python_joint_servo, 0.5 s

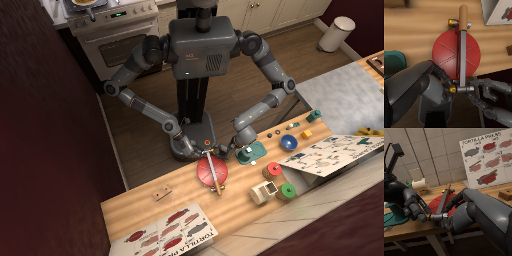R joints 2 54 -52 120 -18 -22 116, 457 -44 58, 14 76 -64, 99 -10 10, 5, tips 17 32 124, 25 63 125, 6 44 67, -13 41 60. L joints 31 49 -50 116 69 -70 102, 455 24 55, -45 -72 -53, -58 -21 79, 6, tips 16 -30 124, 25 -60 124, 6 -44 66, -13 -41 60. Torso joints 724. Base. Camera 805 -192 1070, -44 11 -89, 16 99 4
right.servo_j([0.030, 0.939, -0.906, 2.099, -0.320, -0.386, 2.030])
right.gripper.move(0.005)
right.move_thumb(0.017, 0.032, 0.124)
right.move_index(0.025, 0.063, 0.125)
right.move_middle(0.006, 0.044, 0.067)
right.move_ring(-0.013, 0.041, 0.060)
left.servo_j([0.548, 0.856, -0.877, 2.030, 1.204, -1.227, 1.772])
left.gripper.move(0.006)
left.move_thumb(0.016, -0.030, 0.124)
left.move_index(0.025, -0.060, 0.124)
left.move_middle(0.006, -0.044, 0.066)
left.move_ring(-0.013, -0.041, 0.060)
torso.move(0.724)
base.move(0.000, 0.000, 0.000)

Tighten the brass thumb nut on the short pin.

right.servo_j([0.413, 1.124, -1.154, 2.196, 0.225, -0.553, 2.031])
right.gripper.move(0.000)
right.move_thumb(0.018, 0.037, 0.123)
right.move_index(0.025, 0.058, 0.124)
right.move_middle(0.006, 0.045, 0.067)
left.servo_j([0.452, 0.901, -0.936, 2.170, 0.815, -1.091, 1.846])
left.gripper.move(0.000)
left.move_thumb(0.016, -0.035, 0.123)
left.move_index(0.025, -0.056, 0.123)
left.move_middle(0.006, -0.044, 0.067)
left.move_ring(-0.014, -0.041, 0.059)
